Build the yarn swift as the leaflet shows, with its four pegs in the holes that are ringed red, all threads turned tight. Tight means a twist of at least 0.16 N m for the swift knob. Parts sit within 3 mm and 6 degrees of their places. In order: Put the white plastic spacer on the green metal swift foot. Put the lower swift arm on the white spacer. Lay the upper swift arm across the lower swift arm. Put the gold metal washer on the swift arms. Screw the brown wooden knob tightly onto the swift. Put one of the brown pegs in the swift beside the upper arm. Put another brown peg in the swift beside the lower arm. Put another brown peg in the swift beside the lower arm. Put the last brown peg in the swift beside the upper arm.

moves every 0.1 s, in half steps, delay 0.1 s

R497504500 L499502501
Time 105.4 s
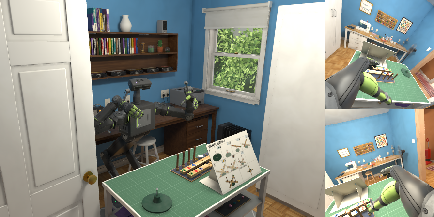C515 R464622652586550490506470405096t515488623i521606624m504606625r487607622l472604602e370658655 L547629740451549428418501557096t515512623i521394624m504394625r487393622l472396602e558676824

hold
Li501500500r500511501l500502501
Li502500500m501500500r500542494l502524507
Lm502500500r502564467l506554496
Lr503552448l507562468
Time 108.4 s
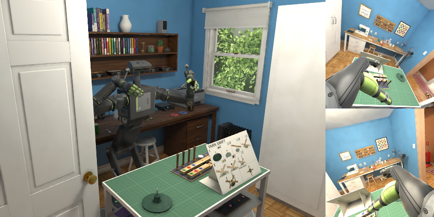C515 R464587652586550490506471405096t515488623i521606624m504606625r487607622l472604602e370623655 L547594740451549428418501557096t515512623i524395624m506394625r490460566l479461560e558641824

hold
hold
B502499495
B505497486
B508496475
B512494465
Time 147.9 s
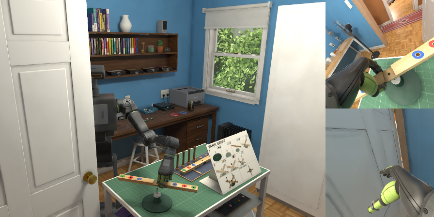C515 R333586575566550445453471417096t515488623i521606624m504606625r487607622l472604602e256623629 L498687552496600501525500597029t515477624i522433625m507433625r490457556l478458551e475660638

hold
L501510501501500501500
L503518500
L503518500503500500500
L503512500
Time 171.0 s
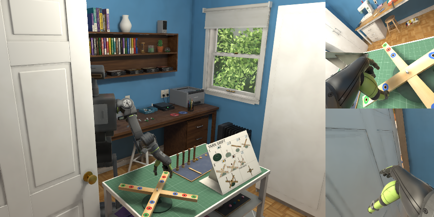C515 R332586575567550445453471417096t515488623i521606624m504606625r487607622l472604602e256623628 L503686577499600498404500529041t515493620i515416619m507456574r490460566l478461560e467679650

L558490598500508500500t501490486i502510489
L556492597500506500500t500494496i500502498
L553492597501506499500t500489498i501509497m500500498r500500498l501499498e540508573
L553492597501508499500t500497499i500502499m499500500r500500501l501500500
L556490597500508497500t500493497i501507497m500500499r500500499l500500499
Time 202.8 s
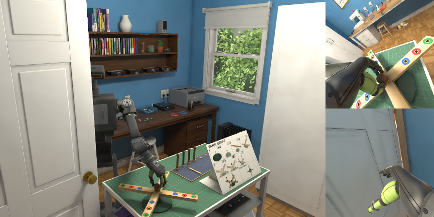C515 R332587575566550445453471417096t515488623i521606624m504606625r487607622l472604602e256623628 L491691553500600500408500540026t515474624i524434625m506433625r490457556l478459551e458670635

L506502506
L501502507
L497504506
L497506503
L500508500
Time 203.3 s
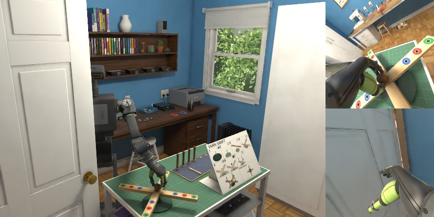C515 R332586575566550445453471417096t515488623i521606624m504606625r487607622l472604602e256623628 L491691554500600500408500540026t515474624i524433625m506433625r490457556l478459551e458671636

L501510501
L501506501
hold
hold
hold
L501502504500540500500e534508525
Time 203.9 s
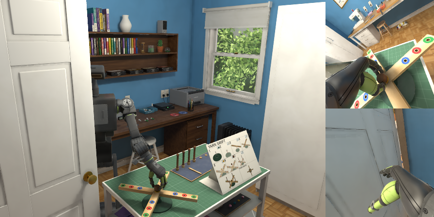C515 R332586575567550445453471417096t515488623i521606624m504606625r487607622l472604602e256623628 L491693553500600500408500540026t516474624i524433625m506433625r490457556l478459551e458671636

L501502504499578501500
L500502506499594501500
L500502506499594501500t500478494m500510497
L500502506499594501500
L500502506499594501500
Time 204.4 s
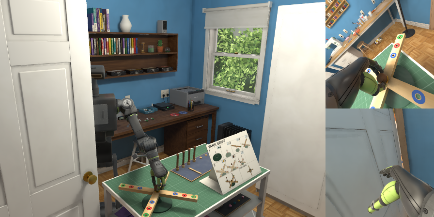C515 R333586575566550445453471417096t515488623i521606624m504606625r487607622l472604602e256623628 L491693554500600500456500590026t516474624i524433625m506432625r490457556l478459551e471673647

L501502507497596503500
L503502506497596503500
L503502506499594501500
L503500506499588501500
L503500506499556501500i497514496m500511496
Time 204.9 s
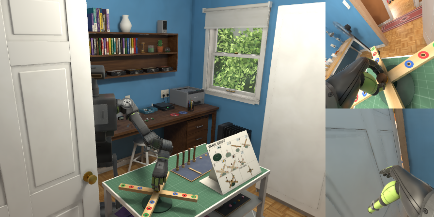C515 R333586575566550445453471417096t515488623i521606624m504606625r487607622l472604602e256623628 L491693554500600499533501594026t515473624i524433625m506432626r490457556l478459551e478665645

L501500504499520501500
hold
hold
L503500503501500501500t501484496i499511497m500509497
L507500499503500500500t500495499i500504499m500503499
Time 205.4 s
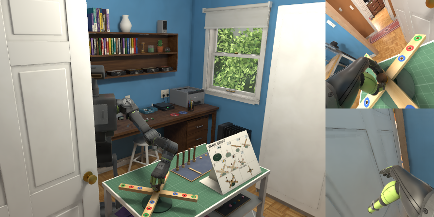C515 R333586575566550445453471417096t515488623i521606624m504606625r487607622l472604602e256623628 L491693554499600499555502583026t515473624i523432625m506432626r490457556l478459551e479659641

L528500486t500501500i500499500m500499500
L549500478501496499500t499503500i499497500m500496500
L549502498500494500500t499505500i499497500m500493501
L527504524500494500500t500507500i500495500m500494500r500501502l500500503
L499502533i501496500r500502506l500501503
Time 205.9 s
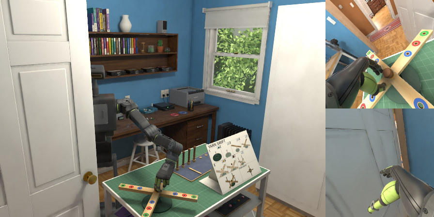C515 R333587575566550445453471417096t515488623i521606624m504606625r487607622l472604602e256623628 L499693552499600500553500585034t515477624i523428626m506427626r490457556l478459551e481652638

L472500531500496500500r500501504l501502506
L456502530501496501500l500501504
L448502533501498501500i502508499r500500502l500500503
L449500537501498501500i502514499l500500502
L452502534501498501500i500514498m501509498r500500502
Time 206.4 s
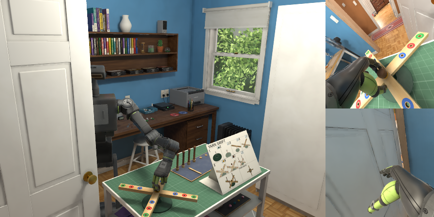C515 R333587574566550445453471417096t515488623i521606624m504606625r487607622l472604602e256623629 L492693558500600499549501587048t515481624i524421626m505416627r490459562l478460557e481666648

L460504509503496500500i501504500m501513498r500500502
L471504478501496501500i500499500m500508498r500500502l501500501
L488504452501496501500i500496501m500501500r500500502
L508504443500496500500m500498500l501500501
L526502453500496500500m500497501r500501501
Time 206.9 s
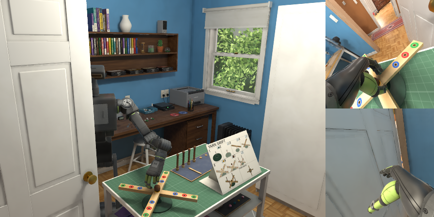C515 R333586575566550445453471417096t515488623i521606624m504606625r487607622l472604602e256623628 L484693555499600500546500589039t515481624i524426625m506428625r490459565l479460559e477664642

L538500470500496500500r500501501
L549498478497496500500t495497500
L558500481496496499500t490493500
L558500495496496499500t489487499
L547502518499496499500t493489499
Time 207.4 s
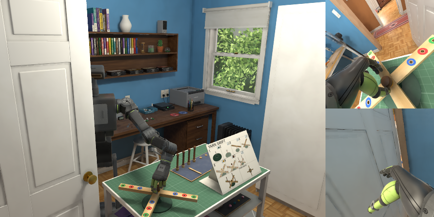C515 R333586575566550445453470417096t515488623i521606624m504606625r487607622l472604602e256623628 L495693548499600500542500591043t516484625i524426625m506426625r490460566l479460559e478652635

L530502541499494499500t498498500
L506500551t501501500
L483500545500496500500t503503500
L466500529500496500500
L451504522501496501500
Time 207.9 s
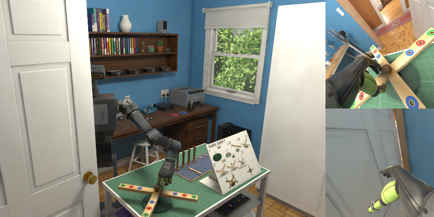C515 R333586575566550445453470417096t515488623i521606624m504606625r487607622l472604602e256623628 L499693556500600499537501593042t515480624i521421626m506426625r490460566l479460559e482663646

L441504523503498503500i502508499
L442502527i502515499
L445504527504500501500i501515498m501508498
L460504503503496500500i501505500m501513498
L474504472501496501500i500499500m500509498
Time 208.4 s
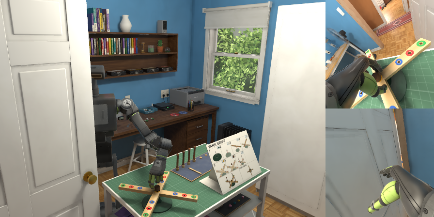C515 R332586576567550445453471417096t515488623i521606624m504606625r487607622l472604602e256623629 L485693561500600500534500594039t515481624i524430624m506424625r490460566l479460559e478671651

L495506451501496501500i500496501m500501500
L516504443500496500500m500498500
L535502459500496500500
L544498478497496500500
L554498488496494499500t494497500
